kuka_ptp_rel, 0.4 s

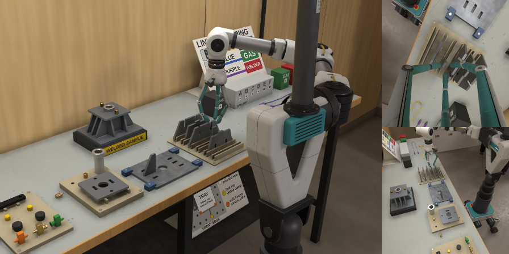R joints 95 51 -82 98 -88 99 -138, 524 -204 110, 0 0 -100, 100 8 0, 29, tips 0 -21 200, 18 10 200, -18 11 200. Torso joints 306. Base. Camera -667 916 868, 69 -58 -44, -64 -77 2

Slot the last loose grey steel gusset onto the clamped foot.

PTP_REL {A1 -0.42, A2 0.13, A3 -0.05, A4 0.06, A5 -0.32, A6 -0.34, A7 -0.11}
GRIP(29.0)
